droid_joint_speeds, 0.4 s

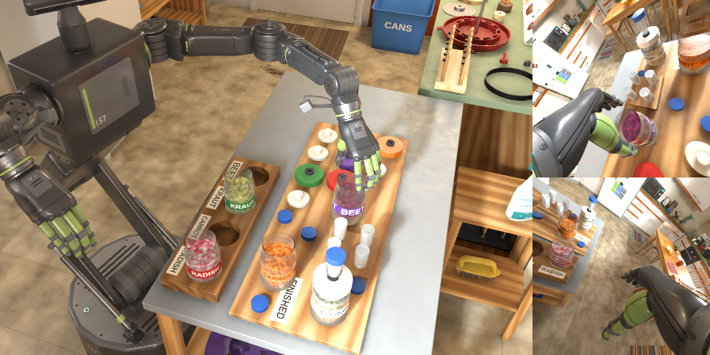R joints 51 84 -11 128 88 -96 39, 359 -352 281, 0 0 -100, 100 0 0, 96, tips 15 -12 123, 21 106 124, 4 106 125, -13 107 122, -28 104 102. L joints 91 34 -85 61 91 -59 -5, 666 204 155, 0 0 -100, -86 51 0, 86, tips 15 4 124, 20 -94 128, 3 -99 126, -12 -99 122, -28 -97 106. Torso joints 378. Base. Camera 1018 -668 991, -42 61 -68, 83 56 0

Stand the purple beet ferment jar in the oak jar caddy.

[0.00, 0.00, 0.00, 0.00, 0.00, 0.00, 0.00, 0.00, 0.000, 0.000, 0.000, 0.000, 0.000, 0.000, 0.000, 0.000, 0.000, 0.000, 0.000, 0.000, 0.000, 0.000, 0.000, -0.11, 0.00, 0.00, 0.01, -0.05, 0.10, 0.00, 0.10, 0.000, 0.000, 0.000, 0.000, 0.000, 0.000, 0.000, 0.000, 0.000, 0.000, 0.000, 0.000, 0.000, 0.000, 0.000, 0.000, 0.000, 0.000, 0.000]
